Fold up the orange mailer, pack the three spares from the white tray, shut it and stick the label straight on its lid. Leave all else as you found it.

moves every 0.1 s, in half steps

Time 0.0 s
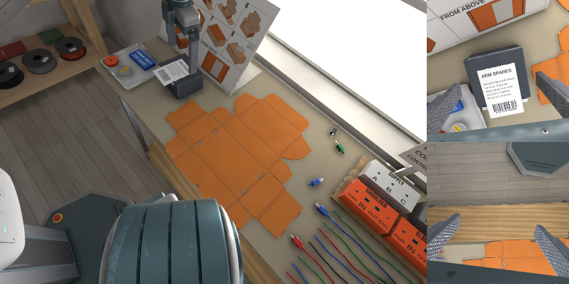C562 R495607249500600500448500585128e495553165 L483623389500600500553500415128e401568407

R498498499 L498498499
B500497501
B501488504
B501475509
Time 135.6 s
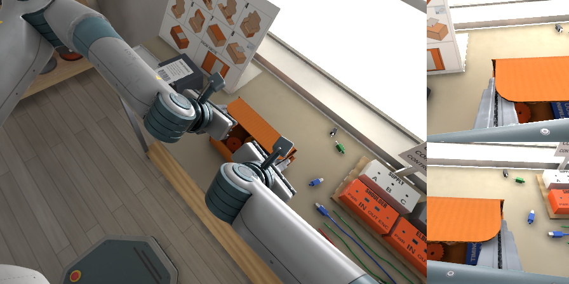C562 R554621301564560548557505418002e558559202 L523621337558560555572495430002e420571355

R484536482531494455500e504552537 L480540485540508463500e509568511
R486536483527488453500 L482540487542512466500e509568508
R490526487517490466500 L487530490530510476500
hold
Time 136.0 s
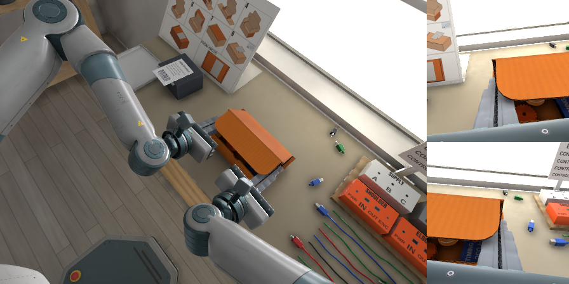C562 R552627299574532560562503422002e559568208 L521627336571532562567497426002e421582356

hold
hold
hold
hold
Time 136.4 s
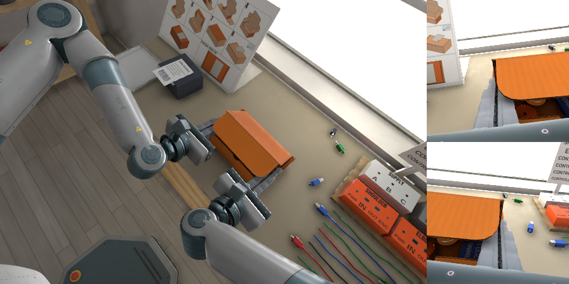C562 R551628299574530560562503422002e559569209 L520627335572530562566497425002e421583357

L498504497500500503510
L498504497500500503507
hold
hold
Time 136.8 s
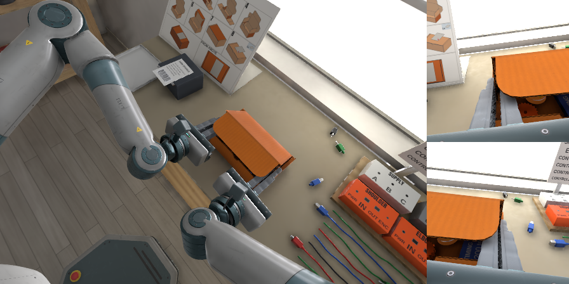C562 R551628299574530560562503422002e559569209 L520628335572531563566498425008e421583357

L499496496500500500508
hold
hold
L499498498
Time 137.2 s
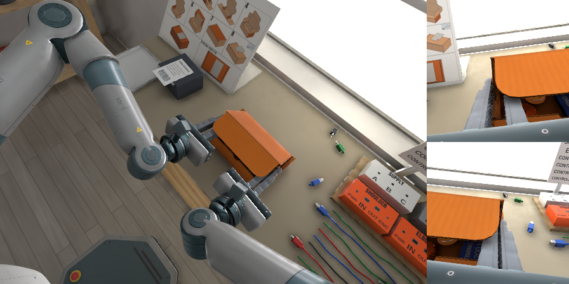C562 R551628299574531560562503422002e559569209 L520628335572531563566498425016e422583356

L491494492
L478488482500502500500
L464482470
L457478465501502502500e497484500
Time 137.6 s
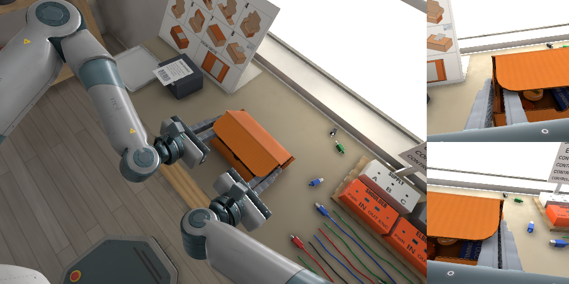C562 R551628299574531560562503422002e559569209 L516626332572531562566498425016e421583357

L452468485496504511503e468458502
L445448521485506530500
L448436541480514549509
R497500500 L463432537482530561500
